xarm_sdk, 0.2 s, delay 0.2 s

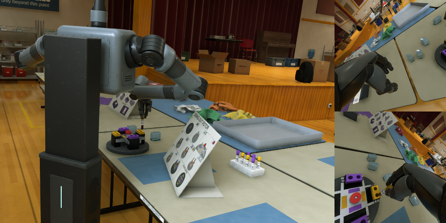R 514 4 987, 0 0 -100, 99 11 0, 7, tips 16 36 123, 25 60 125, 6 59 125, -13 42 57. L 591 362 1089, 0 0 -100, -89 46 0, 39, tips 17 -19 124, 26 -74 125, 6 -75 124, -13 -40 66. Base. Camera -1066 -732 1425, 91 34 -23, 37 -93 8
right.set_servo_cartesian([513.9, 3.6, 986.8, -180.0, 0.2, 96.4])
right.set_gripper_position(62)
right.move_thumb(16.3, 35.9, 123.5)
right.move_index(24.6, 59.7, 125.0)
right.move_middle(5.6, 59.1, 124.6)
right.move_ring(-13.5, 42.1, 57.1)
left.set_servo_cartesian([590.7, 362.2, 1089.3, 179.9, -0.1, -117.6])
left.set_gripper_position(344)
left.move_thumb(16.7, -19.2, 123.5)
left.move_index(26.0, -74.5, 124.8)
left.move_middle(5.6, -74.6, 124.4)
left.move_ring(-13.1, -40.1, 66.2)
base.move(0.0, 0.0, 0.0)

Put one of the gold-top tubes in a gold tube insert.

right.set_servo_cartesian([508.9, 8.1, 982.7, -179.9, 0.1, 96.4])
right.set_gripper_position(0)
right.move_thumb(18.3, 48.3, 119.5)
right.move_index(23.7, 52.6, 122.8)
right.move_middle(5.6, 53.4, 122.2)
right.move_ring(-13.2, 41.4, 57.5)
left.set_servo_cartesian([590.5, 361.5, 1089.2, 179.9, -0.1, -117.6])
left.set_gripper_position(345)
left.move_thumb(16.6, -19.4, 123.5)
left.move_index(25.9, -74.4, 124.8)
left.move_middle(5.6, -75.2, 124.4)
left.move_ring(-13.4, -40.9, 65.5)
